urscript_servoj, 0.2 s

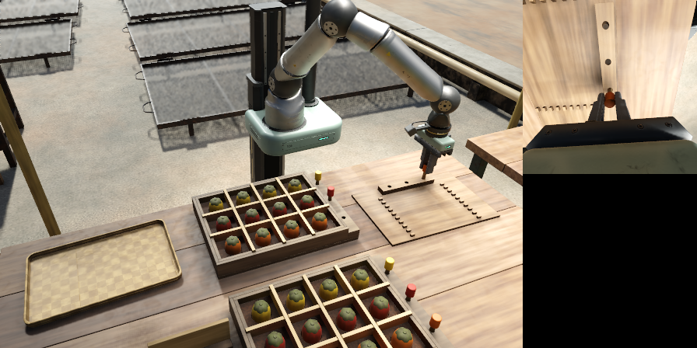R joints -3 38 36 97 -27 54 140, 513 261 67, 0 0 -100, -100 2 0, 18. Torso joints 467. Base. Camera 1298 -570 802, -75 29 -59, 36 93 -1
servoj([-0.0558, 0.6699, 0.6246, 1.6897, -0.4651, 0.9352, 2.4480])
rq_move(214)
set_torso([0.467])
set_base([0.000, 0.000, 0.0000])

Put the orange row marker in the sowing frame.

servoj([-0.0450, 0.6446, 0.6337, 1.6813, -0.4447, 0.9643, 2.4296])
rq_move(228)
